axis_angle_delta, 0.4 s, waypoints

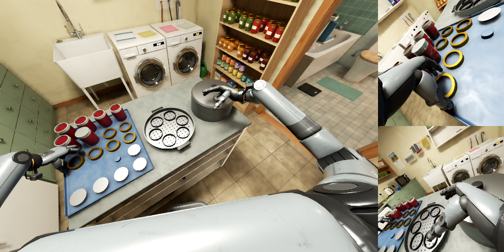R 586 -189 206, -16 89 -42, 98 18 0, 96, tips 17 -13 122, 29 106 123, 6 107 125, -13 40 67. L 436 527 31, -1 0 -100, -93 37 0, 84, tips 17 3 123, 28 -97 125, 6 -97 125, -13 -41 67. Camera 123 -11 643, 58 -9 -81, -15 -99 0

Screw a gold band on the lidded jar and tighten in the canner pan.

right position: 0.0 0.0 0.0; thumb: 0.0 0.0 0.0; index: 0.0 0.0 0.0; middle: 0.0 0.0 0.0; ring: 0.0 0.0 -0.1
left position: -0.1 0.0 -0.8; rotation: -0.33 -0.94 -0.09 0.2; gripper: 8.4; thumb: 0.0 0.0 0.0; index: 0.0 0.0 0.0; middle: 0.0 0.0 0.0; ring: 0.0 0.0 0.0
